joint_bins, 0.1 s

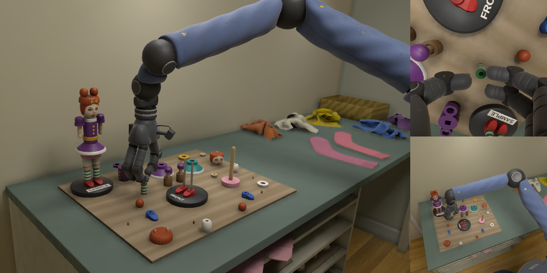R joints 117 2 -124 79 -62 32 71, 859 99 57, 1 0 -100, -10 99 0, 19, tips 0 -21 158, 15 20 160, -15 20 160. Torso joints 512. Camera 290 885 488, 42 -86 -30, -89 -46 6

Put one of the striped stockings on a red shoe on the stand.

126 128 128 128 129 126 128 33 128 128 128 128 128 128 128 128 128 128
